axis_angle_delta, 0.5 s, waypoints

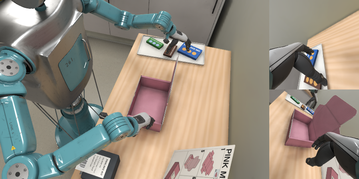R 491 -185 120, 1 1 -100, 56 83 2, 45, tips 15 17 124, 21 76 125, 4 77 125. L 556 338 97, 0 1 -100, -88 -48 -1, 96, tips 15 13 123, 21 -106 124, 4 -107 125. Base. Camera 568 -504 848, -17 56 -81, 96 29 0

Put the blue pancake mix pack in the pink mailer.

right position: 0.0 0.0 0.0; thumb: 0.0 0.0 0.0; index: 0.0 0.0 0.0; middle: 0.0 0.0 0.0
left position: 6.1 9.0 -1.3; rotation: 0.01 0.00 1.00 34.2; thumb: 0.0 0.0 0.0; index: 0.0 0.0 0.0; middle: 0.0 0.0 0.0
